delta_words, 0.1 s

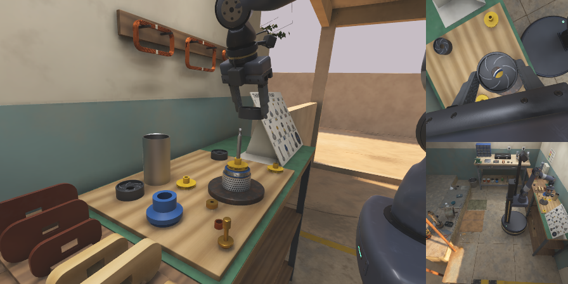R 99 50 557, 28 91 31, 75 0 -66, 65. Base. Camera 281, 1 25 97, 100 -4 0

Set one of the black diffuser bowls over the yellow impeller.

R left 22 down 6 near 21 tipaway 0 close 10 B500500500
